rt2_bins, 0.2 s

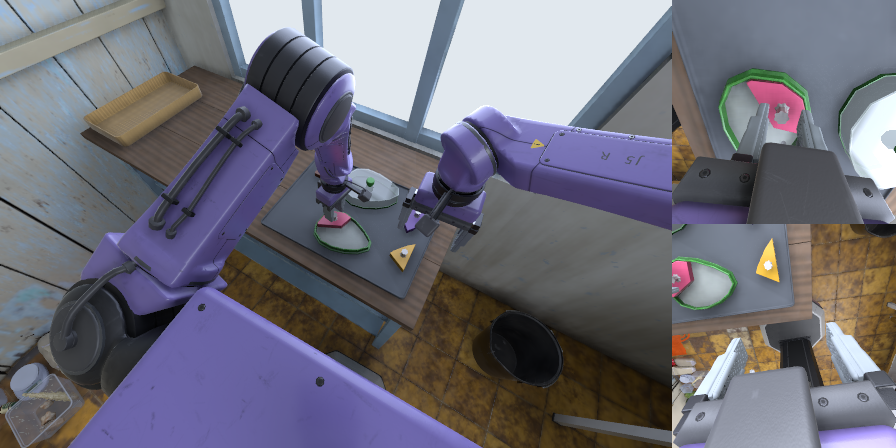R 425 -2 268, 0 0 -100, 0 -100 0, 94. L 508 249 59, 0 1 -100, 98 -20 0, 35. Camera 112 33 707, 47 25 -85, 47 -88 0

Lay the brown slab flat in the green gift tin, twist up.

0 128 128 128 128 128 128 0 151 147 144 137 125 78 84
